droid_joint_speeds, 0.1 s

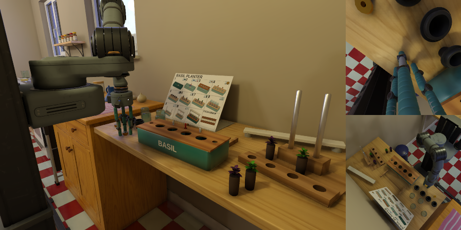R joints 35 -94 54 116 -3 11 -34, 360 195 19, 0 1 -100, 100 0 1, 42. Torso joints 881. Base. Camera -111 -639 370, 66 69 -28, 72 -70 -2

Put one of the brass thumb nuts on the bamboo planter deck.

[-0.01, 0.02, 0.02, -0.02, 0.00, 0.01, -0.01, 0.85, 0.000, 0.000, 0.000, 0.00]
